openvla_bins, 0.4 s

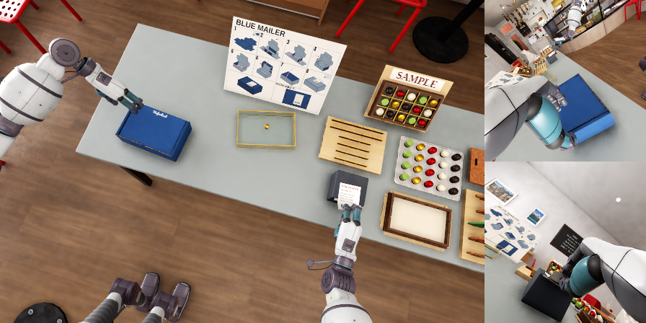R 373 171 1042, 30 -57 76, 18 -75 -63, 0, tips 21 49 152, 30 63 155, 6 66 154. L -435 -208 1093, 6 33 94, -93 -32 17, 69, tips 21 -13 153, 30 -103 155, 6 -103 154. Base. Camera 1936, 2 -29 -96

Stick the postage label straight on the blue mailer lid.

119 140 84 128 128 128 0 128 128 128 128 128 128 128 127 128 128 128 128 128 128 128 149 128 128 128 128 128 128 128 128 128 128 128 128
